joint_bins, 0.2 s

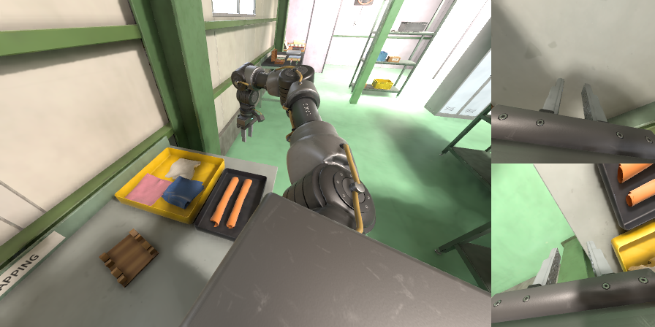R joints 114 65 -124 60 -85 14 84, 466 -678 167, 0 0 -100, 3 100 0, 45. L joints 123 61 -121 131 -78 10 129, 394 388 182, 0 0 -100, 47 88 0, 31. Torso joints 721. Base. Head -58 42. Camera 97 -72 624, 39 -63 -67, -85 -53 0

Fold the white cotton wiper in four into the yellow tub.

127 127 128 125 129 129 127 104 127 127 128 127 128 128 128 71 128 141 129 151 128 128
